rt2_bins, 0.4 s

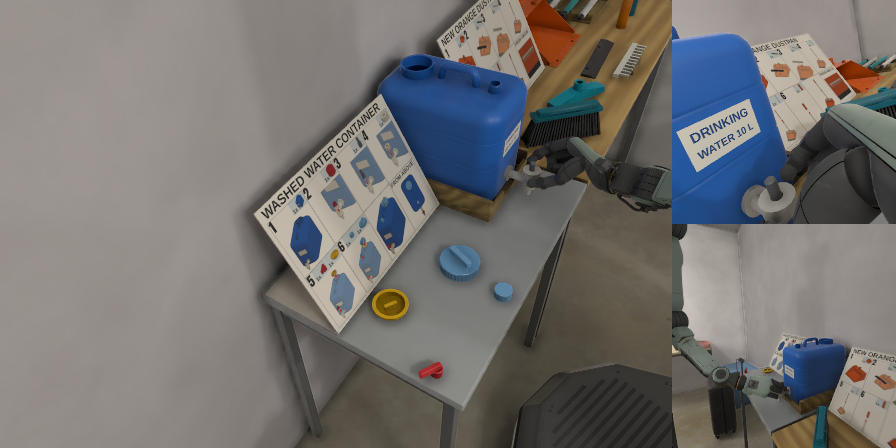R 488 -93 92, 70 43 -57, 61 -77 18, 30, tips 19 22 148, 20 90 150, 8 52 88, -14 49 79. Camera -21 787 935, 59 -38 -71, -62 -77 -10

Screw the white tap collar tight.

0 129 127 128 127 128 180 190 128 128 128 128 128 128 129 128 129 128 128 128
